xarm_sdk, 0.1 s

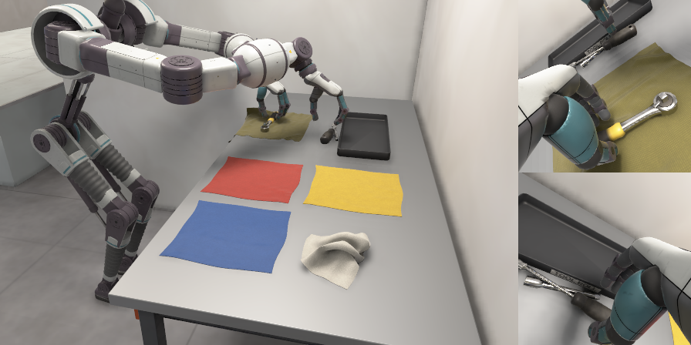R 922 19 941, -1 0 -100, 99 -14 -1, 59, tips 21 18 153, 29 98 155, 6 98 154. L 694 142 897, 0 -1 -100, -100 7 0, 36, tips 21 -30 153, 30 -86 154, 6 -86 154. Base. Camera 1040 -1446 1435, -22 87 -44, 97 24 0
right.set_servo_cartesian([922.1, 19.0, 940.9, -179.5, -0.1, 81.8])
right.set_gripper_position(425)
right.move_thumb(21.5, 18.3, 153.0)
right.move_index(29.4, 97.8, 154.6)
right.move_middle(6.1, 98.5, 154.2)
left.set_servo_cartesian([694.3, 141.7, 896.5, -179.8, -0.6, -93.8])
left.set_gripper_position(259)
left.move_thumb(20.9, -29.7, 153.3)
left.move_index(29.8, -86.3, 154.2)
left.move_middle(5.7, -86.4, 154.5)
base.move(0.0, 0.0, 0.0)

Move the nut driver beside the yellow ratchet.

right.set_servo_cartesian([922.0, 21.5, 937.4, -179.6, -0.1, 81.8])
right.set_gripper_position(426)
right.move_thumb(21.3, 18.2, 153.1)
right.move_index(29.4, 98.0, 154.6)
right.move_middle(6.0, 98.9, 154.5)
left.set_servo_cartesian([695.3, 151.1, 912.8, -179.9, -0.6, -94.2])
left.set_gripper_position(290)
left.move_thumb(20.9, -26.6, 153.3)
left.move_index(29.8, -89.0, 154.2)
left.move_middle(5.7, -88.3, 154.5)
base.move(0.0, 0.1, 0.0)
